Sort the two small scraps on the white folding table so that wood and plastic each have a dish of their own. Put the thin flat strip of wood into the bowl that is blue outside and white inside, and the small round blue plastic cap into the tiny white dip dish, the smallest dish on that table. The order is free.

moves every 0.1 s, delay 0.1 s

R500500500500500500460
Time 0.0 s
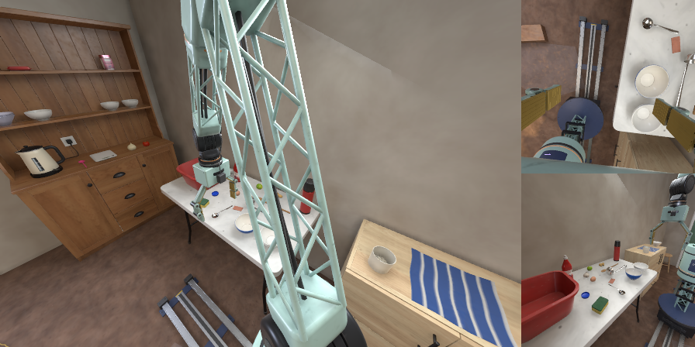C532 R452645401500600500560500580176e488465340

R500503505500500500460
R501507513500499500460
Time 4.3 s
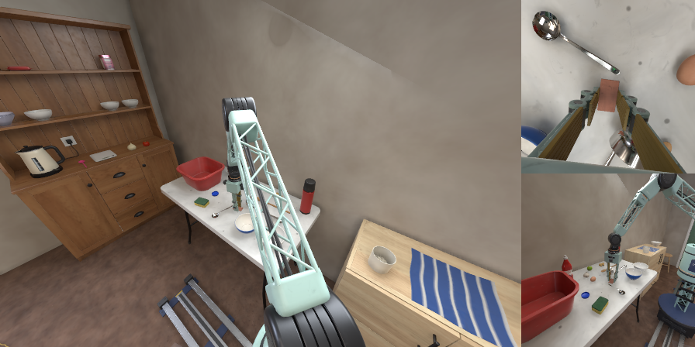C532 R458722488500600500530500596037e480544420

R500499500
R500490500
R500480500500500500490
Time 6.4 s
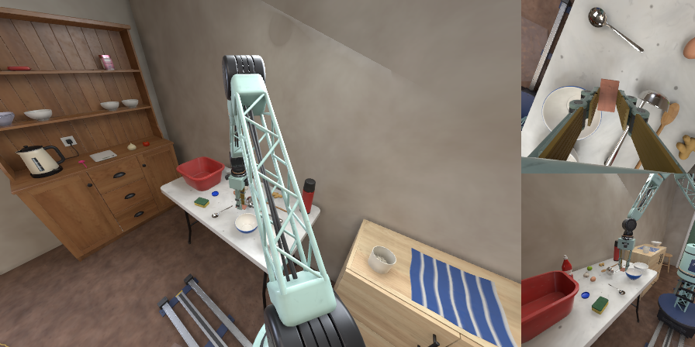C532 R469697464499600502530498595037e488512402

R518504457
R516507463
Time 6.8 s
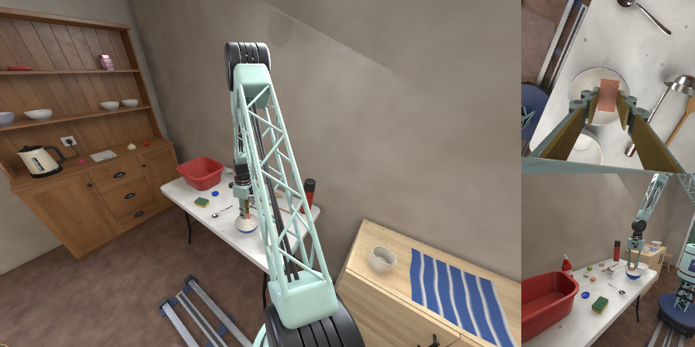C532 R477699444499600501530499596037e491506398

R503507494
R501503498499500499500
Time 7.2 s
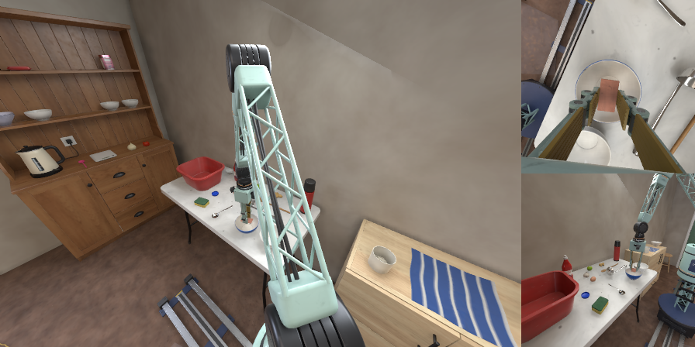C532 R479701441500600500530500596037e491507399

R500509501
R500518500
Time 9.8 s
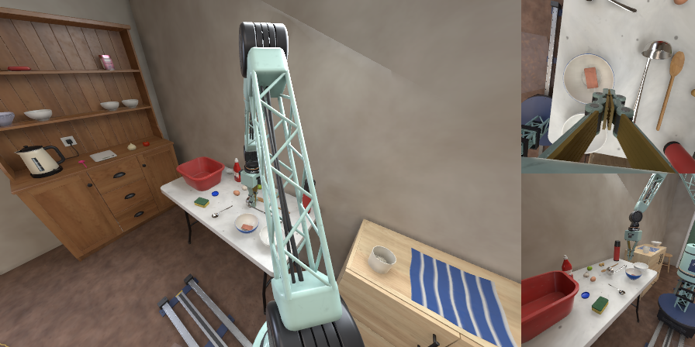C532 R491682454499600500555500583000e502497392

R521497521500505499500
R510501511
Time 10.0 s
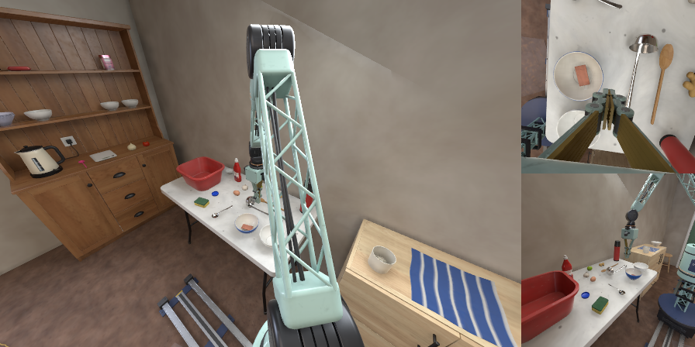C532 R497680460499600499560501580000e507498395

R504501504
hold
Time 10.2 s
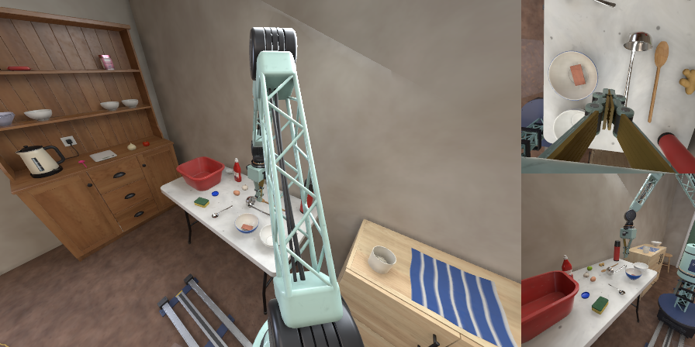C532 R498680461499600499560501580000e508499395

hold
hold
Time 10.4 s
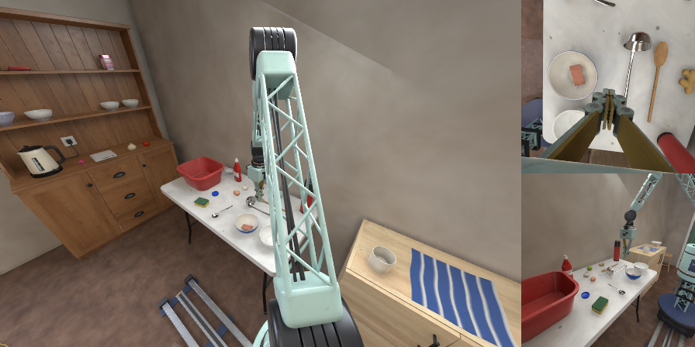C532 R498680461500600500560500580000e508499395

B504500500
B512500500
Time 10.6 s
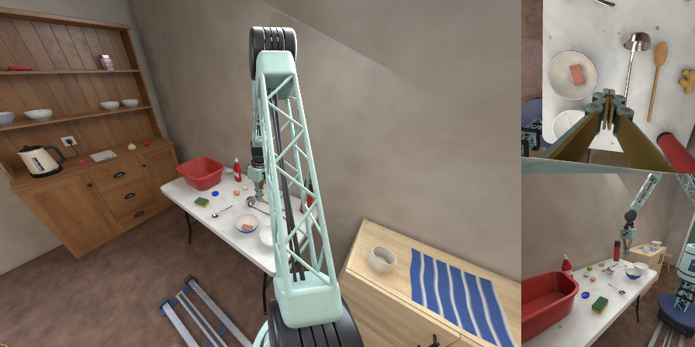C532 R498680461500600500560500580000e507499395

B521500500
B529500500
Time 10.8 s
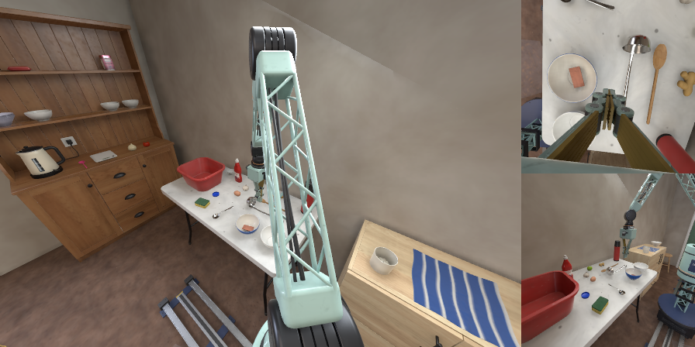C532 R498680461500600500560500580000e508499395

B536500500
B543500500
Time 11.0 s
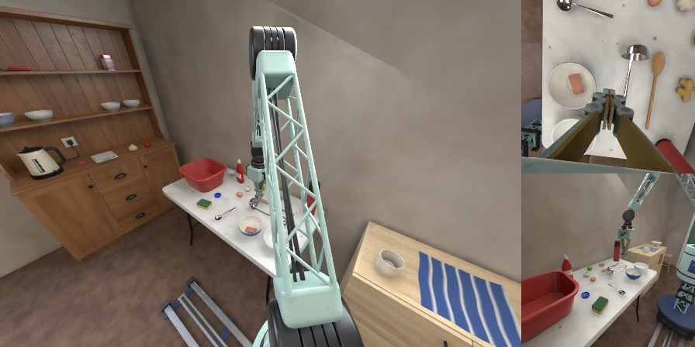C532 R498680461500600500560500580000e509499394

B549500500
B555500500
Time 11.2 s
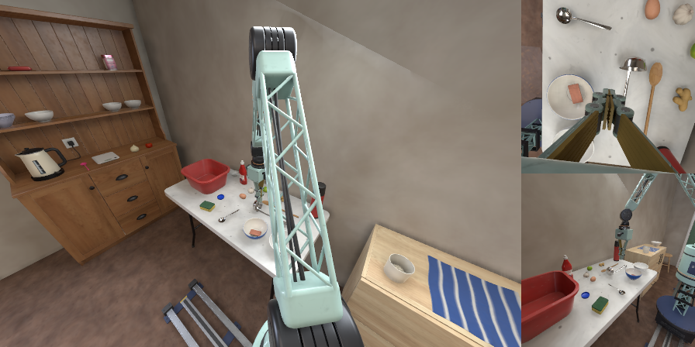C532 R498680461500600500560500580000e507499395

B559500500
B563500500
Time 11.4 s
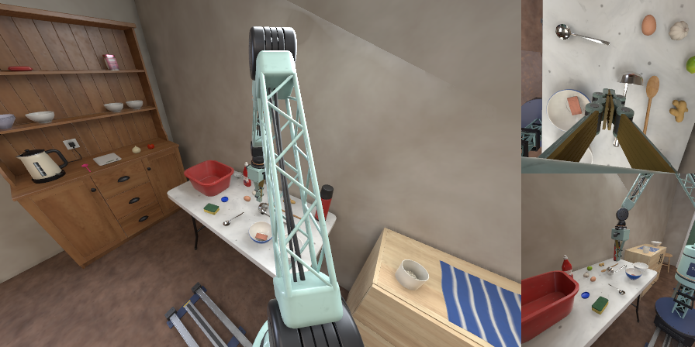C532 R498680461500600500560500580000e508499395

B566500501
B567500501
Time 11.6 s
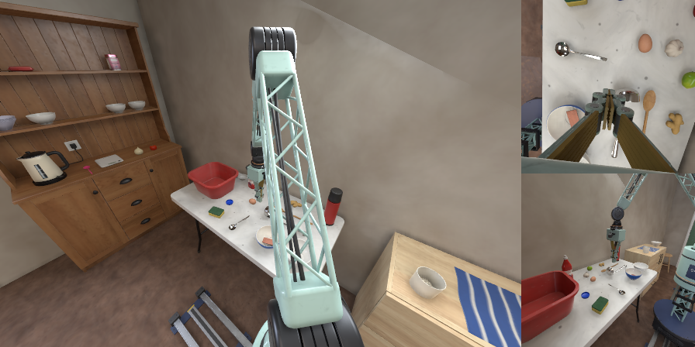C532 R498680461500600500560500580000e510499393

B567500500
B565500500
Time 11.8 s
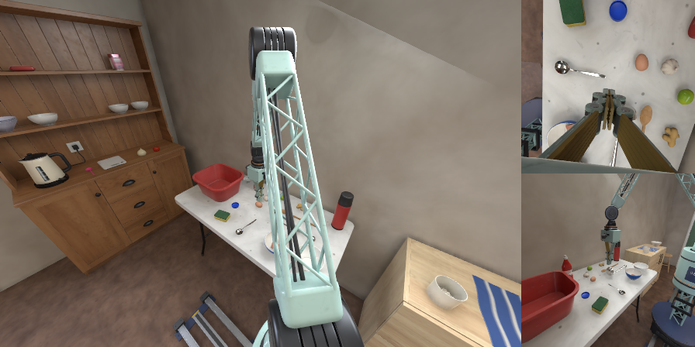C532 R498680461500600500560500580000e510499393

B564500500
B561500500
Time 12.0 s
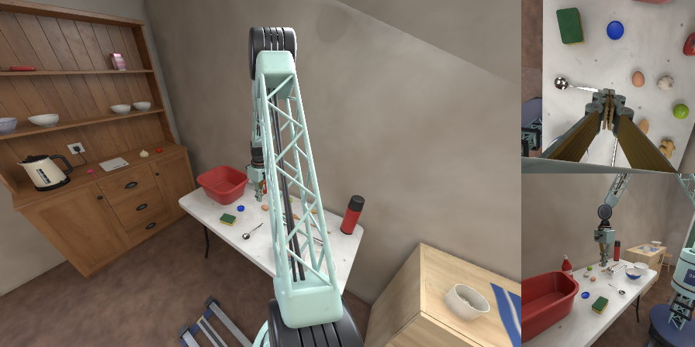C532 R498680461500600500560500580000e507499395

B557500500
B552500500
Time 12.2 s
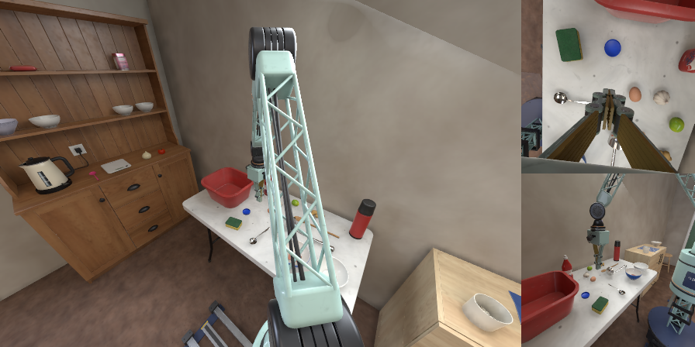C532 R498680461500600500560500580000e507499395

B547499500
B541499500
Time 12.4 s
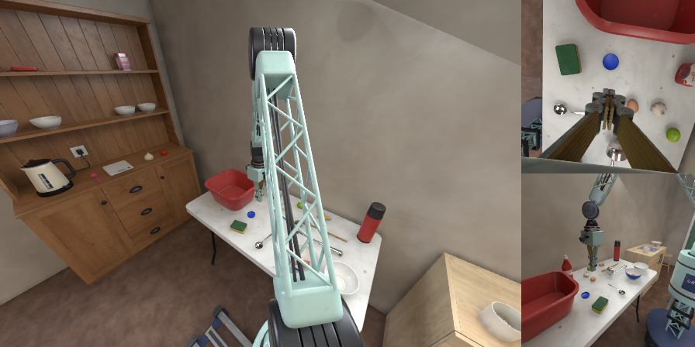C532 R498680461500600500560500580000e508499395

B533501500
B525501500
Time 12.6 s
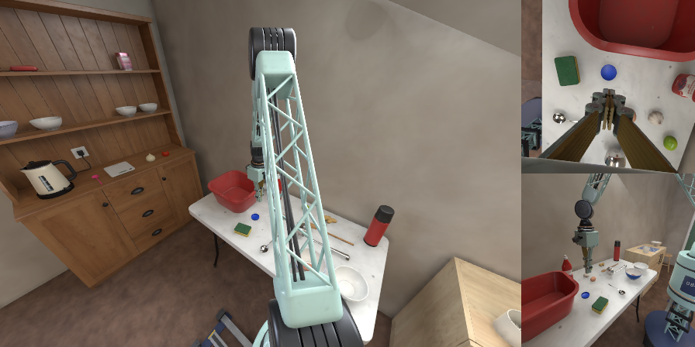C532 R498680461500600500560500580000e508499395

B517499500
B509499500
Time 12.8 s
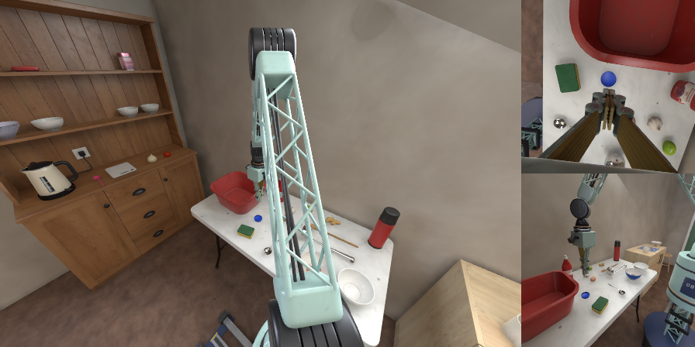C532 R498680461500600500560500580000e508499394

hold
hold
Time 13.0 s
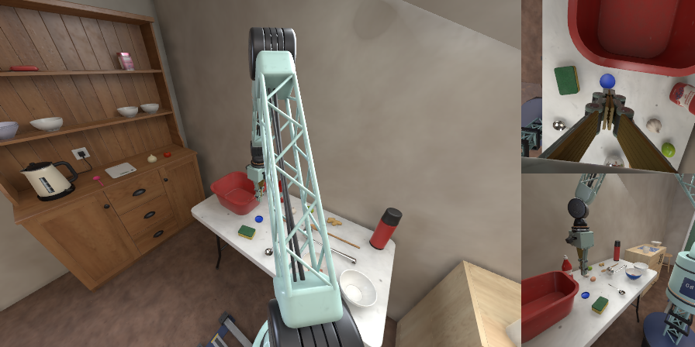C532 R498680461500600500560500580000e508499395

hold
hold
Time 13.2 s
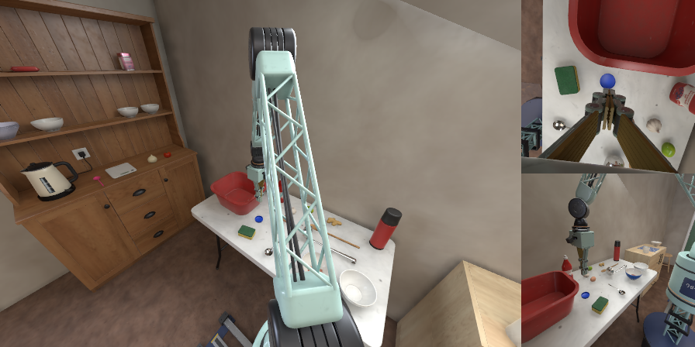C532 R498680461500600500560500580000e508499395

R500501500
R500509500
R499519501
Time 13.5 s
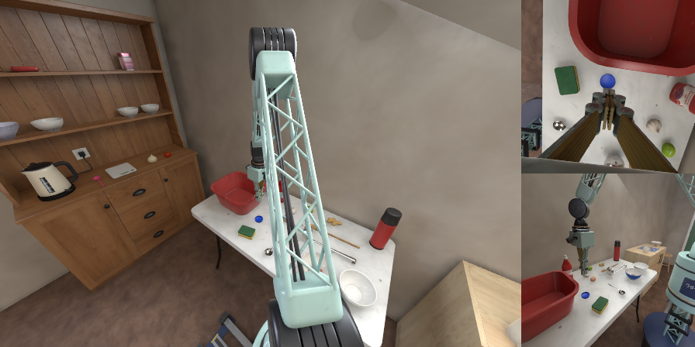C532 R498681462500600500560500580000e507500396

R499530501
R499538501
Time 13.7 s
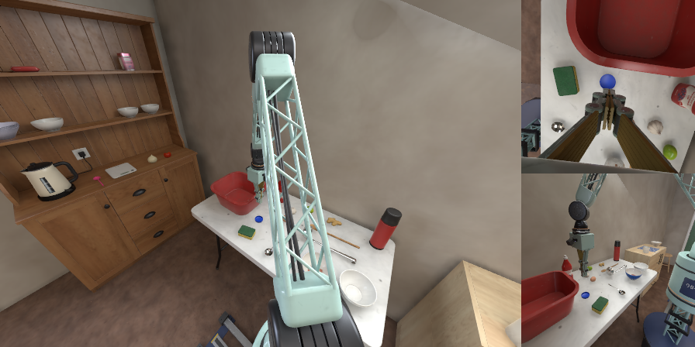C532 R498686462500600500560500580000e507504399

R498545501
R498547502
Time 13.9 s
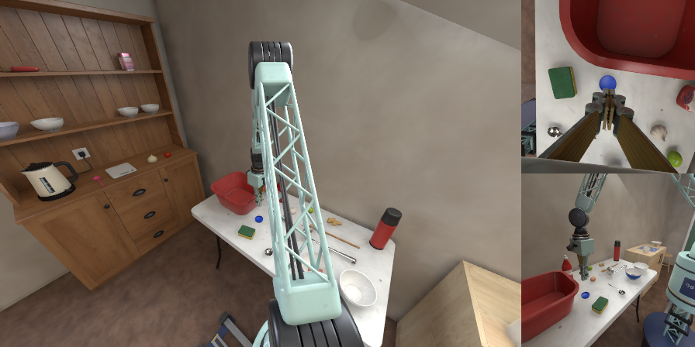C532 R497695462500600499560501580000e506510405

R499544501
R499538501
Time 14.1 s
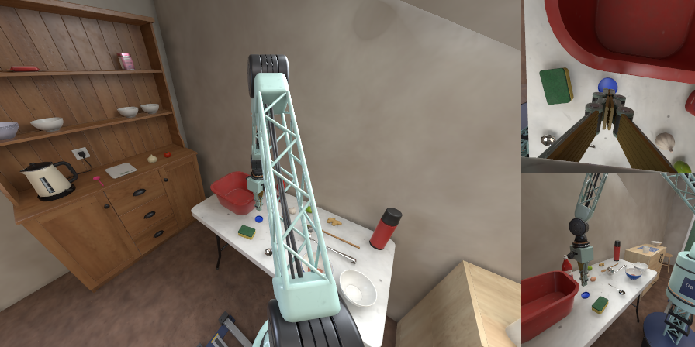C532 R497705462500600499560501580000e505518410

R499528501
R499518501
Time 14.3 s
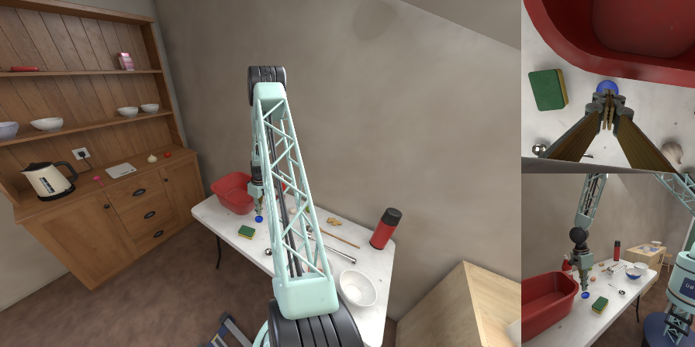C532 R497713462500600499560501580000e504523413

R500508500
R500502500
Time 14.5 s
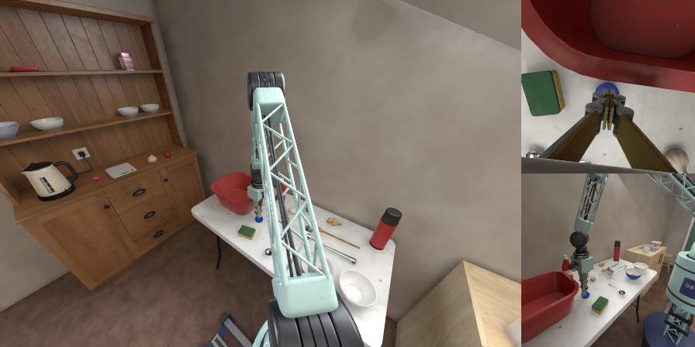C532 R497716462500600499560500580000e504524415

hold
hold
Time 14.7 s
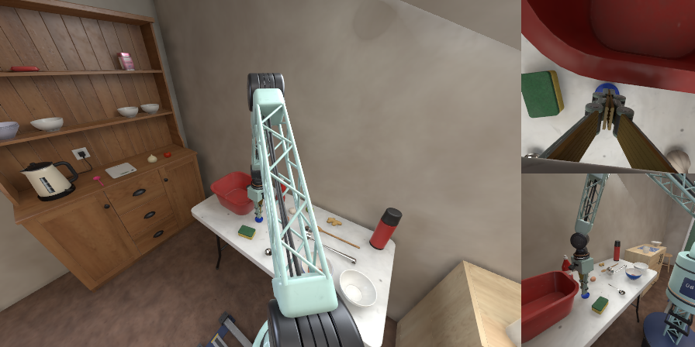C532 R497716462500600500560500580000e504524415

R500504500
R500507499
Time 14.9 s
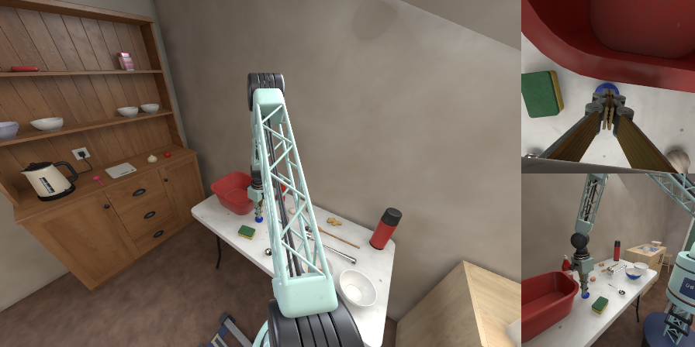C532 R497717462500600500560500580000e504525415

R500510499
R500509499
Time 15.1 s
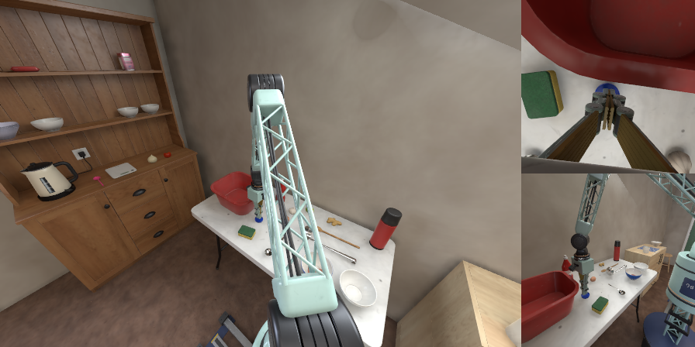C532 R497718462500600500560500580000e504525415

R500507500
R500504500500500500524
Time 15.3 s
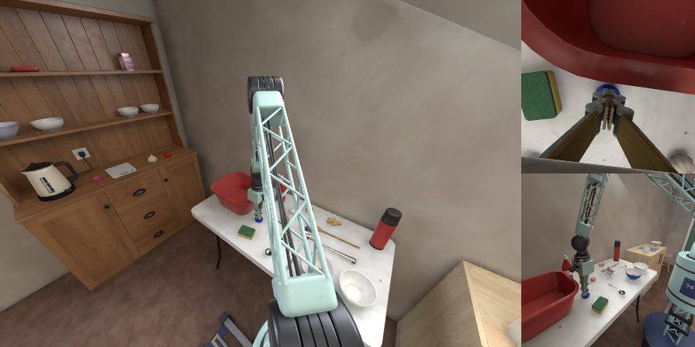C532 R497720462500600500560500580000e504527416

hold
hold
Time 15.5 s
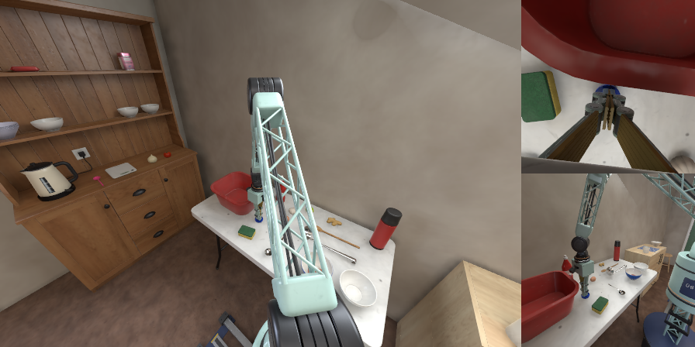C532 R497721462500600500560500580004e504528417

hold
hold
